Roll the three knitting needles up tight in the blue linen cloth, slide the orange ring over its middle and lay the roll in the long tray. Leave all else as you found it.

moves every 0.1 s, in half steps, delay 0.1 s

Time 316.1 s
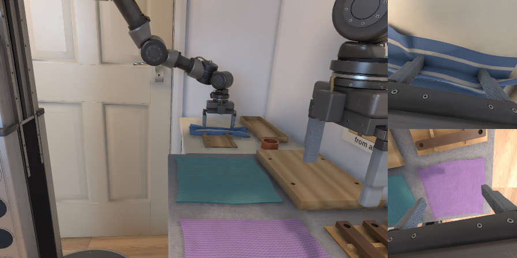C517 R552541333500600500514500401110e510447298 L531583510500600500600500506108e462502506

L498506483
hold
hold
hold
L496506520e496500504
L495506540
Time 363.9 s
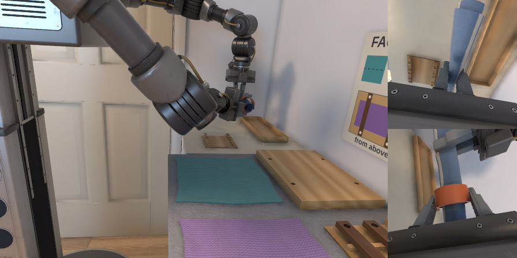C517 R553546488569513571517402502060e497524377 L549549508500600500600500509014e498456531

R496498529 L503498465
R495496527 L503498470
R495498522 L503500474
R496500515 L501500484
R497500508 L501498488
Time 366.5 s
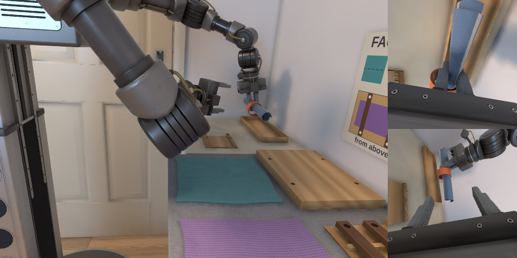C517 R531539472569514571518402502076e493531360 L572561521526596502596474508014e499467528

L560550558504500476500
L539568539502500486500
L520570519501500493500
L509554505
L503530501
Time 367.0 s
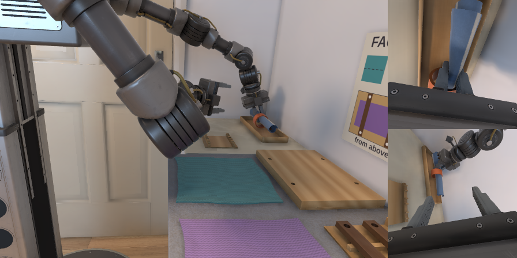C517 R531539472569514571518402502076e493531361 L582576531537593503592463508014e501483517

hold
hold
hold
hold
hold
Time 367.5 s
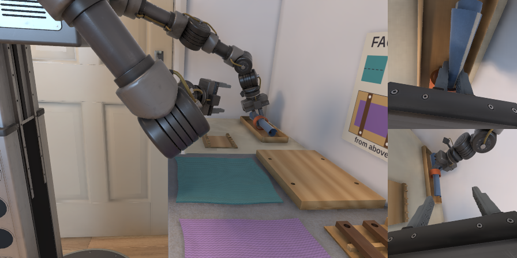C517 R531539472569514571518402502076e493531361 L582578531538593503592462508014e501485516

hold
hold
hold
hold
hold
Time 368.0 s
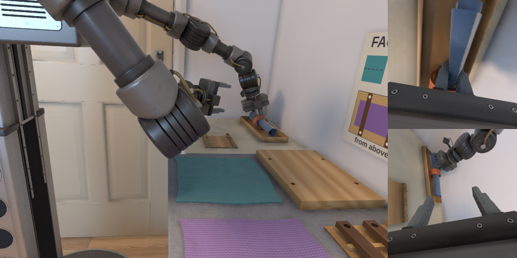C517 R531539472569514571518402502076e493531361 L582578531538593503592462508014e501485516

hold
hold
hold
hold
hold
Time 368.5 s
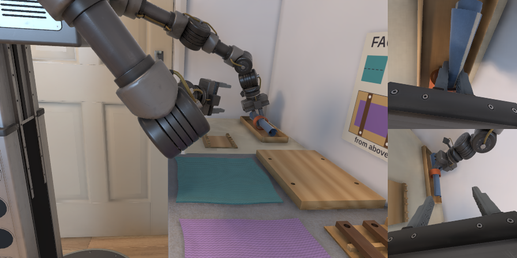C517 R531539472569514571518402502076e493531361 L582578531538593503592462508014e501485516

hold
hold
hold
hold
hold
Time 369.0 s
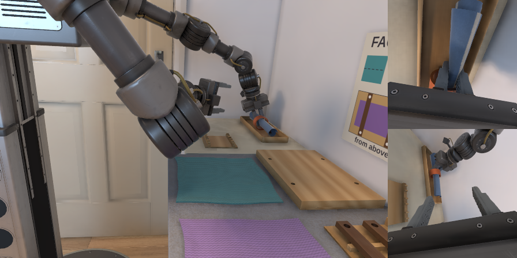C517 R531539472569514571518402502076e493531361 L582578531538593503592462508014e501485516

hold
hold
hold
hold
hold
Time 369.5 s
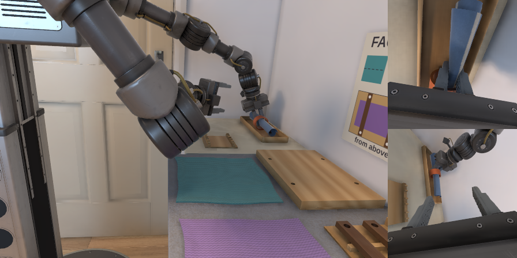C517 R531539472569514571518402502076e493531361 L582578531538593503592462508014e501485516

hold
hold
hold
L500500500500500500533
hold
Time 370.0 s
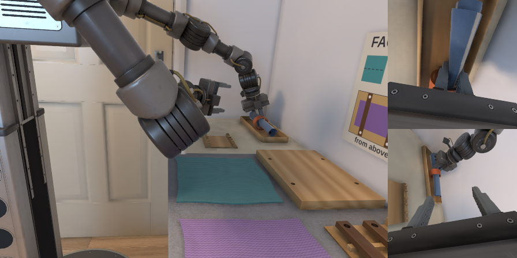C517 R531539472569514571518402502076e493531361 L582578531538593503592462508014e501485516

hold
hold
hold
hold
L499498498
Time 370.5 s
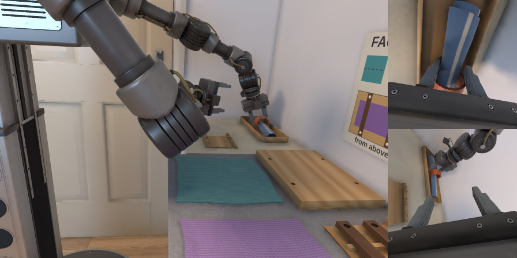C517 R531539472569514571518402502076e493531361 L582578531538593503592462508047e501485516

L490476498
L480448496500500500508
L474424488e478422582
L472414474500500500522e479420566
L476408460e481422547
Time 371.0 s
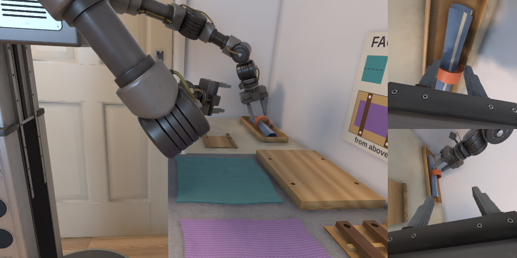C517 R531539473569514571517402502076e493531361 L577564528538592504592462508062e496470532

L481410452
L488442466
L496476487
hold
hold
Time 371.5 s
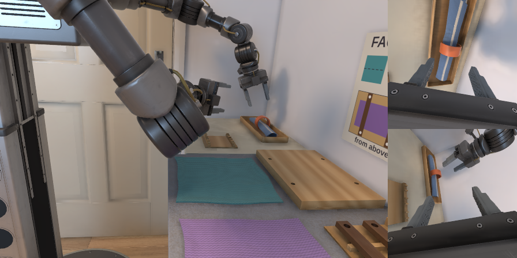C517 R531539472569514571518402502076e493530361 L574551521538593504592462508069e495461536

R500500500
hold
hold
hold
hold
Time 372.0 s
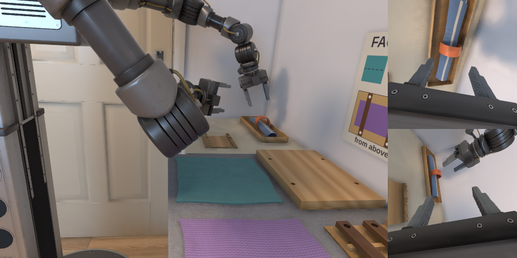C517 R531539472569514571517402502076e493530361 L574551521538593504592462508069e495461536

hold
hold
hold
hold
hold
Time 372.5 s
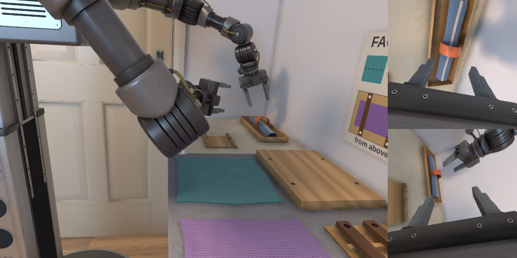C517 R531539472569514571518402502076e493530361 L574551521538593504592462508069e495461536

done
